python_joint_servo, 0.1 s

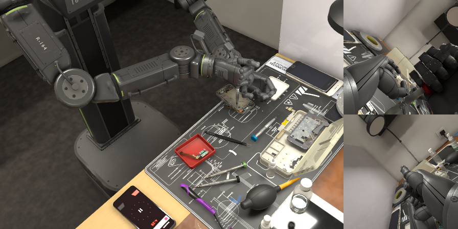R joints 45 7 -82 83 133 45 3, 551 174 161, 40 91 -4, 91 -40 2, 0, tips 46 84 65, 19 39 47, 4 38 45, -11 35 39, -24 37 53. L joints 11 26 -32 86 76 12 43, 591 126 85, 57 -82 0, -82 -57 0, 12, tips 14 -22 91, 14 -57 92, 5 -36 62, -9 -34 55, -18 -33 50. Torso joints 704. Base. Camera 937 -415 763, -53 39 -75, 69 72 -11
right.servo_j([0.791, 0.128, -1.437, 1.450, 2.322, 0.792, 0.045])
right.gripper.move(0.000)
right.move_thumb(0.046, 0.084, 0.065)
right.move_index(0.019, 0.039, 0.047)
right.move_middle(0.004, 0.038, 0.045)
right.move_ring(-0.011, 0.035, 0.039)
right.move_little(-0.024, 0.037, 0.053)
left.servo_j([0.192, 0.452, -0.564, 1.495, 1.326, 0.205, 0.743])
left.gripper.move(0.012)
left.move_thumb(0.014, -0.022, 0.091)
left.move_index(0.014, -0.057, 0.092)
left.move_middle(0.005, -0.036, 0.062)
left.move_ring(-0.009, -0.034, 0.055)
left.move_little(-0.018, -0.033, 0.050)
torso.move(0.704)
base.move(0.000, 0.000, 0.000)

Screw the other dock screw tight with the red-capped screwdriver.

right.servo_j([0.789, 0.128, -1.435, 1.439, 2.313, 0.784, 0.056])
right.move_index(0.020, 0.041, 0.047)
right.move_middle(0.004, 0.040, 0.044)
right.move_ring(-0.011, 0.037, 0.039)
left.servo_j([0.198, 0.448, -0.567, 1.486, 1.325, 0.204, 0.743])
left.move_middle(0.005, -0.037, 0.062)
